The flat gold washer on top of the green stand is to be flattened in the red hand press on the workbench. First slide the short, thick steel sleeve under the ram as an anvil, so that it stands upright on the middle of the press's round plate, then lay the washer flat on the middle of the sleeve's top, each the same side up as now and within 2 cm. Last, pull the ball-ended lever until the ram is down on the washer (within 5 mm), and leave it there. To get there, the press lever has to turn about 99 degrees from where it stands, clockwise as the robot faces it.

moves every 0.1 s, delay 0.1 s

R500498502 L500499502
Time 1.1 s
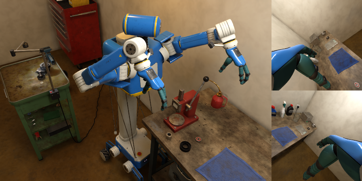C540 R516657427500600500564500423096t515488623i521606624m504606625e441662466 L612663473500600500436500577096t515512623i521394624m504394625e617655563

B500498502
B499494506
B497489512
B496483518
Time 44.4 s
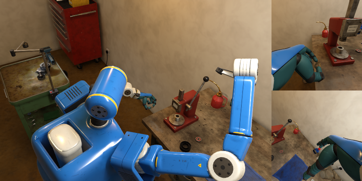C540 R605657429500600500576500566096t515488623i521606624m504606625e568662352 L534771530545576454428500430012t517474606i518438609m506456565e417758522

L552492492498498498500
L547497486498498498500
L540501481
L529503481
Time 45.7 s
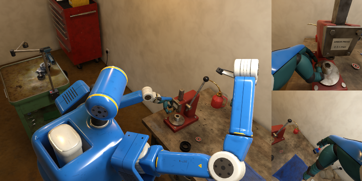C540 R605657428500600500576500566096t515488623i521606624m504606625e568662352 L562771521549574453430500428012t517474606i518439609m506456568e441761518

L497498501
hold
L498499500
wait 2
L504499495
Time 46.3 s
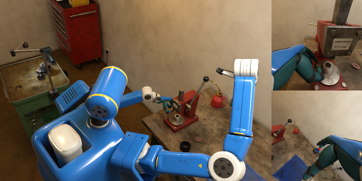C540 R605657428500600500576500566096t515488623i521606624m504606625e568662352 L561771521549574453430500428012t517474606i518439609m506456568e440761518

L508500491499499500500
L513500487
L514500485
L513501486
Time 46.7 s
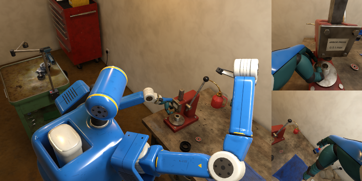C540 R605657429500600500576500566096t515488623i521606624m504606625e568662352 L564772518549573452431499428012t517474606i518439609m506456568e444761517

L511503488
L506505493500499499500
L503504495
hold
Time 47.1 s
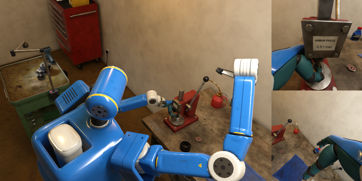C540 R605657429500600500576500566096t515488623i521606624m504606625e568662352 L569774514550572452431500428012t517474606i518439609m506456568e447763513

hold
hold
Li501505498
hold
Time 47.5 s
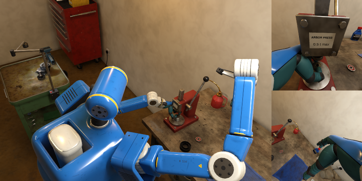C540 R605657428500600500576500566096t515488623i521606624m504606625e568662352 L570774513550573453431500427012t517474606i518439609m506456568e448763513

Lt500499500i501502499
Lt500499500i499500500
Lt500502500i500497500
Lt499505501i499495500
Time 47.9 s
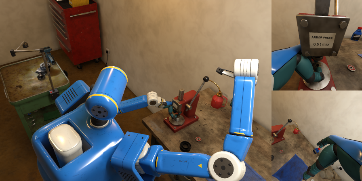C540 R605657428500600500576500566096t515488623i521606624m504606625e568662352 L569774513550573453431500427012t517474607i518438609m506456568e447763513

Lt499508500i499490499m500500502
Lt499507500i499492499m500500504
Lt500505499m500500505
hold
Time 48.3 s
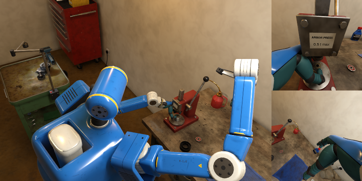C540 R605657428500600500576500566096t515488623i521606624m504606625e568662352 L569774513550573453431500427024t516482607i517429608m506456570e447763513

L496496502m500500503
L492492506t501501500
L484488514t501500499
L475487522i500501500
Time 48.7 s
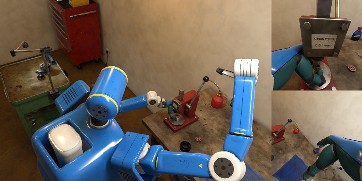C540 R605657428500600500576500566096t515488623i521606624m504606625e568662352 L568773514550573453431500427026t516483607i517428608m506456574e447763514

L469485528t500497500
L466479532t500495500
L469474532
L473473529
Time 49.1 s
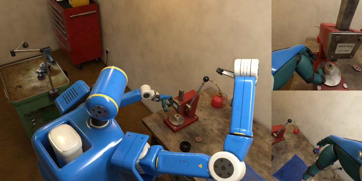C540 R605657428500600500576500566096t515488623i521606624m504606625e568662352 L556766527550573453431500427022t517480606i517429608m506456574e435758521

L479476523t500498500
L485482517
L491488510
L495493504
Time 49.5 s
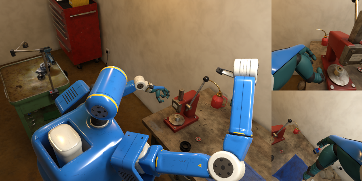C540 R605657429500600500576500566096t515488623i521606624m504606625e568662352 L549758535550573453431500427019t517477606i517429608m506456574e431754526

hold
hold
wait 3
L500499499
hold
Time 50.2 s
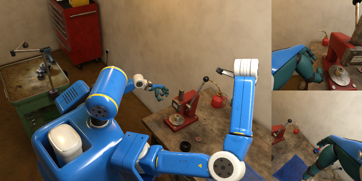C540 R605657429500600500576500566096t515488623i521606624m504606625e568662352 L548757536550573453431500427019t517477606i517429608m506456574e431754526

L499499500
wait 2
Lt500501501i500498502m500500501
Lt501506508i499492510m499499511
Lt501517516i501479517m498491532
Lt501528516i503472514m498462547
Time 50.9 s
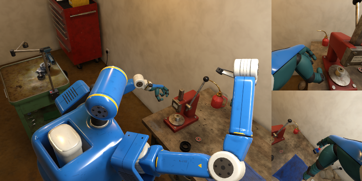C540 R605657429500600500576500566096t515488623i521606624m504606625e568662352 L548757536550573453431500427024t517480611i516424614m506456580e431754526

Lt501529509i504477507m498441539
Lt499520502i504489501m499446520
Lt497509499i502494499m500473503
Lt497503499m501489499
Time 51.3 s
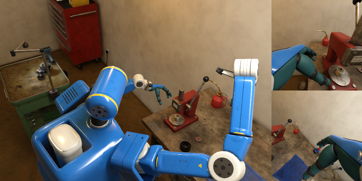C540 R605657429500600500576500566096t515488623i521606624m504606625e568662352 L548757536550573453431500427096t518511624i520397625m504400626e431754526

hold
L501495500498501500500t499489501i500513501m500511500
L505489500495501500500i500511501m500512500
L510481501490500499500t500485501i500513500m500512500
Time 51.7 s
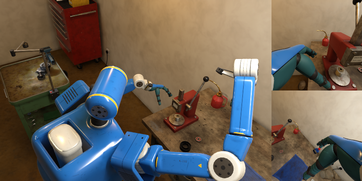C540 R605657429500600500576500566096t515488623i521606624m504606625e568662352 L549757536549573452431499428096t515510624i521397625m504397625e431754526

L516473502485500499500t500488500i501510500m500512500
L520467503482501499500t500489500i500512500m500512500
L521464503481501499500t500488500i500512500m500512500
L521464503481500499500t500488500i500511500m500512500
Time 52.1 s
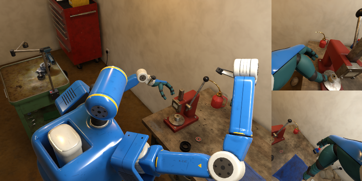C540 R605657429500600500576500566096t515488623i521606624m504606625e568662352 L555747536549562439430486430064t515493625i521414626m504414625e440750528

L521464502481500499500t500490500i500510500m500507500
L521464502480501499500t500492500i500505500m500505500
L521464502480501499500t500498500i500504500m500503500
L521464502480501499500t500501500i500501500m500501500
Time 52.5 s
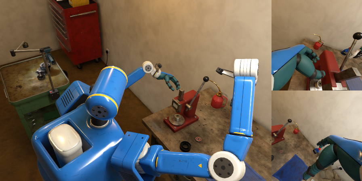C540 R605657429500600500576500566096t515488623i521606624m504606625e568662352 L564732537549543424430468437041t515481625i521426626m504425625e453743530

L522464502480500499500t500496499i500505499m500502499
L525467497481500499500t500499500i500501500m500501500
L530468490482500499500t500492499i500505499m500503500
L533476481486500499500t500501500i500499500m500499500
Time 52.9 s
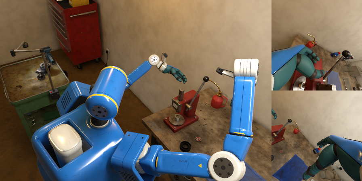C540 R605657429500600500576500566096t515488623i521606624m504606625e568662352 L574717537548519415429452449035t515479624i521430625m504427625e466734529

L535484474491500499500t500501500i500498500m500500501
L535493469495500500500m500499500
L533498467t500501500
L527500471
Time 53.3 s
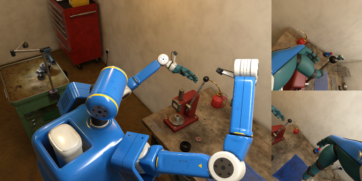C540 R605657428500600500576500566096t515488623i521606624m504606625e567662352 L590710525548506412428445457036t515479624i521428625m504427625e480728522

L520500478
L511500487
hold
hold
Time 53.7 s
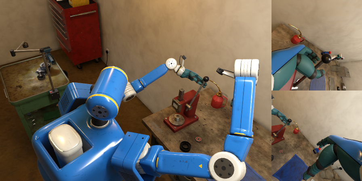C540 R605657428500600500576500566096t515488623i521606624m504606625e568662352 L598711517548506412428445457036t515479624i521428625m504427625e484727519

hold
L498499500t500495500i500504500m500505500
hold
Li500504500
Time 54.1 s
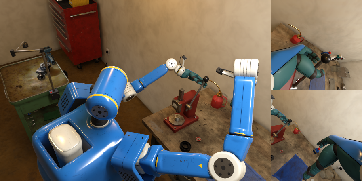C540 R605657429500600500576500566096t515488623i521606624m504606625e567662352 L598711517548506412428445457032t515477624i521429625m504429625e484727519

L498498500t500496500i500504500m500505500
Li500504500m500505500
Lt500497500i500504500m500505500
Lt500497500i500504500m500505500
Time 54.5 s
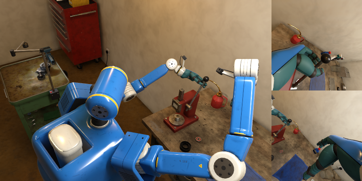C540 R605657428500600500576500566096t515488623i521606624m504606625e567662352 L598711517548506412428445457023t515473624i521434625m504435625e484727519

Lt500496500i500504500m500505500
Li500504500m500505500
Lt500496500i500504500m500505500
Lt500496500i500504500m500505500
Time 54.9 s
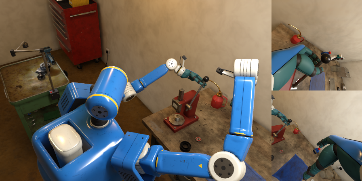C540 R605657428500600500576500566096t515488623i521606624m504606625e568662352 L598711517548506412428445457013t516469624i521439625m504441625e484727519

Li500505500m500500499
Lt499496500i500505500m500499499
Lt499501500i500505500
hold
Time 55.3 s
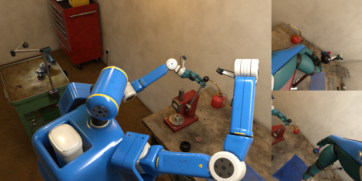C540 R605657428500600500576500566096t515488623i521606624m504606625e567662352 L598711517548506412428445457008t515465624i521444626m504441625e484727519

Lt501494498i500504498m500503499
Lt502486495i499509496m500505498
Lt502480493i499512494m500507497
hold
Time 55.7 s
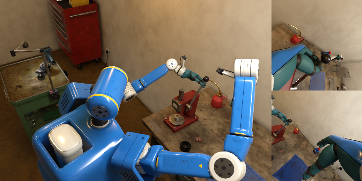C540 R605657428500600500576500566096t515488623i521606624m504606625e567662352 L598711517548506412428445457004t515463623i521446625m504443625e484727519

Lt502484494
hold
hold
hold
L493497502502500497500
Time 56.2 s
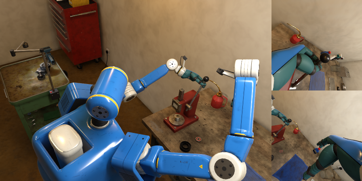C540 R605657428500600500576500566096t515488623i521606624m504606625e568662352 L598711516548506412428445457000t515461623i521447624m504444624e484727519

L488494499504500493500
L481491495507499489500
L476489492508499485500t501488496m500505498
L472488490510500483500e478528501
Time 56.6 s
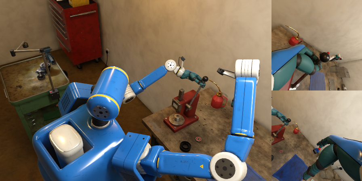C540 R606658428499600500576500566096t515488623i521606624m504606625e568662352 L595709514549507413423456453000t516459622i521446624m504444624e479734519

L470490489510500483500
L470492489510500483500
L471494489510500482500
L471497489510500482500
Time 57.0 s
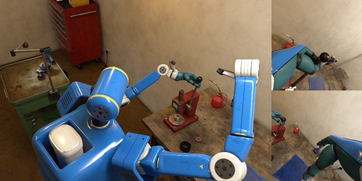C540 R605657428500600500576500566096t515488623i521606624m504606625e568662352 L587706509550507414416478449000t516459623i521446624m504444624e473743519

L470498489511500482500
L470500489511500483500
L470502490510500483500
L471505490510500482500
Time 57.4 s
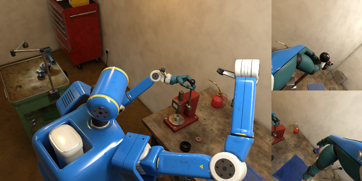C540 R605657428500600500576500566096t515488623i521606624m504606625e568662352 L576706502552508415415510449000t515459623i521446624m504444624e463756513

L471507490510500482500
L472509491510501482500t500489496m501506497
L473510491510501482500
L474512492510500482500e481518483
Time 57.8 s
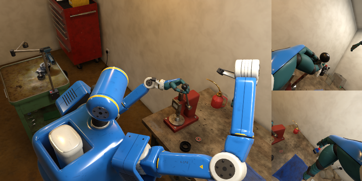C540 R605657428500600500576500566096t515488623i521606624m504606625e568662352 L566709496553507416420537453000t515459623i521446624m504444624e455765505

L474514492510500483500e479515487
L474516493511500483500e480514487
L475518494511500482500e483513484
L478519495510500482500e487512482
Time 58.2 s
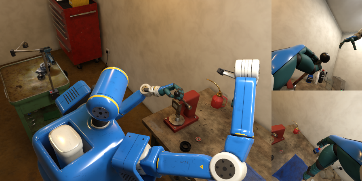C540 R605657428500600500576500566096t515488623i521606624m504606625e568662352 L559715492554507416430558459000t515460623i521446624m504445624e449770501

L479520496510500482500e489511481
L480521496510500482500e492509482
L481522497510500483500e493507485
L483523498509500483500e495505489
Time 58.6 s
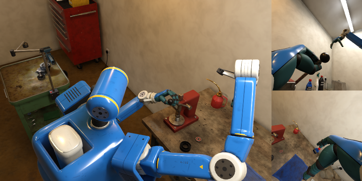C540 R605657428500600500576500566096t515488623i521606624m504606625e568662352 L552724487556505417449581470000t515460623i521446624m504445624e444775492

L484521500509500484500e496504493
L487517501507499487500e498502497
L489512503505499490500e498500500
L491506504
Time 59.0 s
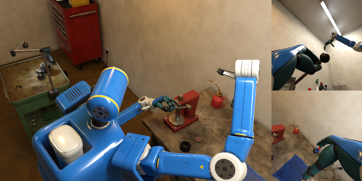C540 R606657428500600500576500565096t515488623i521606624m504606625e568662352 L548732485557503418466592480000t515459623i521446624m504445624e443776490

hold
Lt500491496i499514494m500507496
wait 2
L493502506500500500500t501496498i500508497m500504498
L493502507t501500500i501500500m501500500e496499508
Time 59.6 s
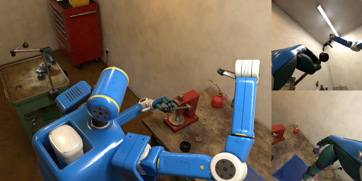C540 R606657428500600500576500566096t515488623i521606624m504606625e568662352 L548733485557503418469593481000t514457622i520444625m504444625e443776490

L489501512500500500500t500502500i501498500m500498500
L485499518t500501500
L479497528t500503500i500501499m500501498
L475498533t500505500i499499499m500499498
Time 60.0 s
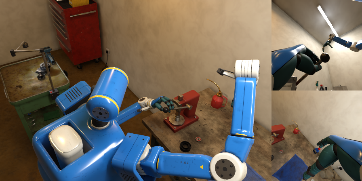C540 R605657428500600500576500566096t515488623i521606624m504606625e568662353 L545732489557503418468593481006t514460622i521438626m504439626e440776494

L475497534t500520502i500484500m500484500
L478498530t500523502i500481500m500483500
L483498522t501519501m500485500
L488498515t501511500e493496510
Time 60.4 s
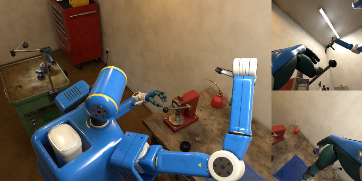C540 R604657429500600500576500566096t515488623i521606624m504606625e568662352 L536732501557503418468593481032t514474624i521428626m504428625e436775498

L493498508
hold
hold
hold
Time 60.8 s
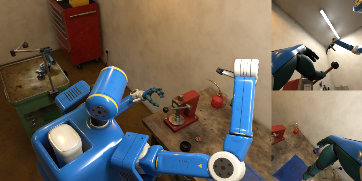C540 R605657428500600500576500566096t515488623i521606624m504606625e568662352 L534732505557503418468593481049t515485624i521421625m504421625e434774500

hold
hold
hold
L498499500
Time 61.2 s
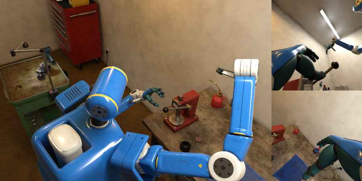C540 R605657428500600500576500566096t515488623i521606624m504606625e568662352 L534732505557503418468593481049t515485624i521421625m504421625e434774500

hold
hold
hold
hold
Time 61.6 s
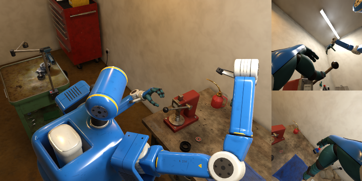C540 R605657428500600500576500566096t515488623i521606624m504606625e568662352 L534732505557503418468593481049t515485624i521421625m504421625e434774500

done
